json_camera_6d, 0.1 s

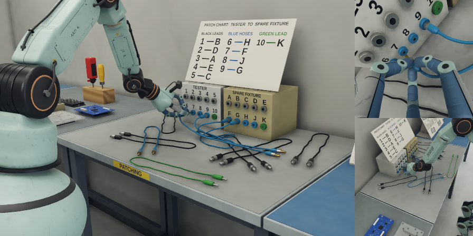R 23 -20 1447, 70 46 55, -30 89 -36, 7, tips 0 -12 145, 11 2 144, -11 3 144. Base. Camera 415, -4 -96 -26
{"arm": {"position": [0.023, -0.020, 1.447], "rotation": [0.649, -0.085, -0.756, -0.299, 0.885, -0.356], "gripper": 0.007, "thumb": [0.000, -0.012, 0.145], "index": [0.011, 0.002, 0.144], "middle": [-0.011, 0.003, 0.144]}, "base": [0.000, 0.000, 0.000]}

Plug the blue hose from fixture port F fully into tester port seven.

{"arm": {"position": [0.028, -0.022, 1.452], "rotation": [0.613, -0.072, -0.787, -0.335, 0.878, -0.342], "gripper": 0.000, "thumb": [0.000, -0.012, 0.145], "index": [-0.002, 0.001, 0.137], "middle": [0.001, 0.001, 0.138]}, "base": [0.000, 0.000, 0.000]}
